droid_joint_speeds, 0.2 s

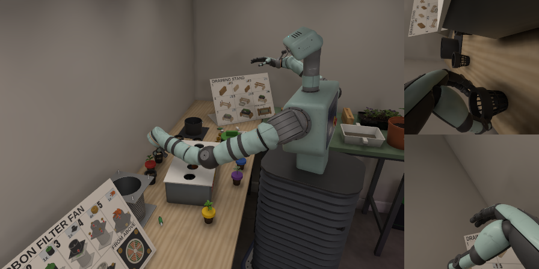R joints -15 66 47 110 114 -42 71, 442 -480 388, 62 77 -15, 78 -62 5, 72, tips 13 -2 105, 18 82 105, 3 84 105. L joints 57 28 -19 50 93 -72 -78, 681 190 55, 53 1 -85, 0 100 1, 51, tips 12 -7 104, 20 -70 106, 5 -71 105. Torso joints 246. Base. Camera -148 1176 829, 44 -76 -47, -87 -50 -1

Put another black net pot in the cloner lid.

[0.00, 0.00, 0.00, 0.00, 0.00, 0.00, 0.00, 0.11, 0.000, -0.029, -0.005, 0.000, 0.009, -0.006, 0.000, 0.000, 0.000, 0.00, 0.00, 0.00, 0.00, 0.00, 0.00, 0.00, 0.56, 0.000, -0.046, 0.000, 0.001, 0.018, 0.000, -0.004, 0.019, 0.001, 0.000, 0.000, 0.000, 0.00]
